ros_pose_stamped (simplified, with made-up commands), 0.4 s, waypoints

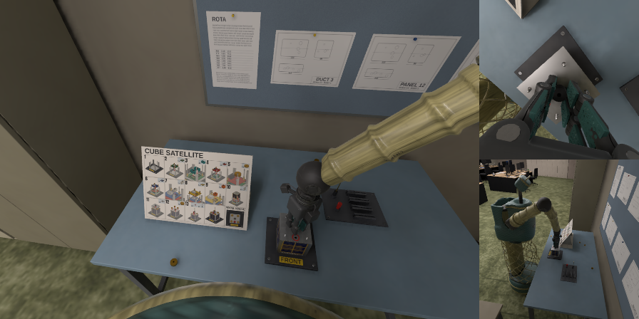R 513 -53 134, 0 0 -100, 67 -74 0, 20. Base. Camera 129 24 749, 70 22 -68, 30 -95 0
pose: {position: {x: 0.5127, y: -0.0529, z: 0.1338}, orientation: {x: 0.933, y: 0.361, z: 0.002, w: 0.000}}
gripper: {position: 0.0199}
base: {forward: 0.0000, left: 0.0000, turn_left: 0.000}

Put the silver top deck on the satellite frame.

pose: {position: {x: 0.5131, y: -0.0529, z: 0.1334}, orientation: {x: 0.934, y: 0.358, z: 0.003, w: 0.000}}
gripper: {position: 0.0299}
base: {forward: 0.0000, left: 0.0000, turn_left: -0.001}
